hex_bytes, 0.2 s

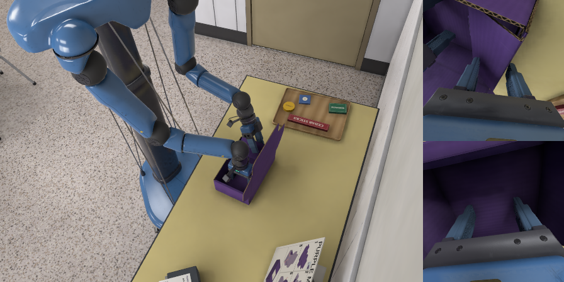R -22 1414 800, 0 100 0, -86 0 50, 72. L 56 1356 926, 26 84 -48, 48 32 82, 50. Base. Camera 2189, -9 81 58, 99 11 0

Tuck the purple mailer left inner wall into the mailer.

8008008008008008003B08277FA85863E75690F785800800800
